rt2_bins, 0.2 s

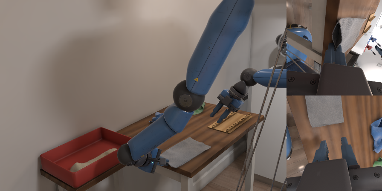R 352 -108 120, 48 34 -81, 86 0 51, 30. L 409 177 11, 0 -86 -52, 0 -52 86, 3. Base. Camera -374 1052 702, 67 -67 -33, -72 -70 -5

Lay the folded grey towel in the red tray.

0 128 128 128 128 128 128 174 128 127 135 135 129 128 252 128 128 128
